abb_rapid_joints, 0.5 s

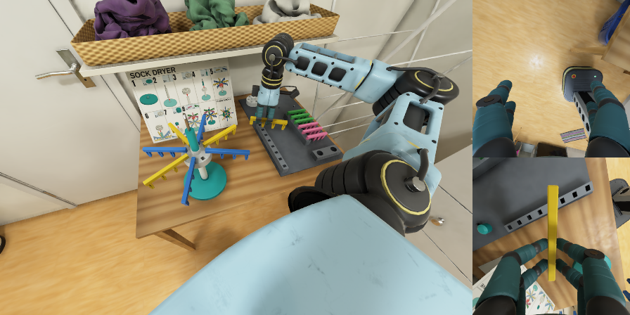R joints 109 87 -103 111 -86 93 69, 408 -402 183, 2 3 -100, -71 70 1, 6, tips 18 -10 131, 19 12 130, -19 11 130, -19 -11 130. L joints 22 102 -10 123 -74 94 -60, 353 378 237, 0 0 -100, 0 -100 0, 112, tips 19 66 131, 19 -66 131, -19 -66 131, -19 66 131. Torso joints 630. Base. Head -38 54. Camera 110 -45 571, 46 -36 -81, -62 -79 0
T_ROB_R: MoveAbsJ [108.7,86.6,-103.0,110.8,-85.7,92.9,69.0], vmax, fine, tool0;
T_ROB_R: g_MoveTo 5.9;
T_ROB_R: Set_thumb [18.1,-10.0,130.5];
T_ROB_R: Set_index [18.6,12.1,130.4];
T_ROB_R: Set_middle [-18.6,11.4,130.4];
T_ROB_R: Set_ring [-18.6,-10.8,130.2];
T_ROB_L: MoveAbsJ [22.1,102.2,-10.3,122.7,-73.8,94.1,-60.1], vmax, fine, tool0;
T_ROB_L: g_MoveTo 111.7;
T_ROB_L: Set_thumb [18.6,66.1,131.0];
T_ROB_L: Set_index [18.6,-66.1,131.0];
T_ROB_L: Set_middle [-18.6,-66.1,131.0];
T_ROB_L: Set_ring [-18.6,66.1,131.0];
Set_torso [630.4];
Set_base [0.0,0.0,0.0];
Set_head [-38.0,54.0];

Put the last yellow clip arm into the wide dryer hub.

T_ROB_R: MoveAbsJ [118.2,80.5,-100.5,127.0,-74.9,99.3,111.0], vmax, fine, tool0;
T_ROB_R: g_MoveTo 0.0;
T_ROB_R: Set_thumb [18.1,7.0,122.5];
T_ROB_R: Set_index [18.6,-11.9,117.3];
T_ROB_R: Set_middle [-18.6,-11.5,117.4];
T_ROB_R: Set_ring [-18.6,11.2,118.2];
T_ROB_L: MoveAbsJ [22.3,102.2,-10.8,122.8,-73.9,93.7,-60.2], vmax, fine, tool0;
Set_torso [632.3];
Set_base [0.0,-0.1,0.0];
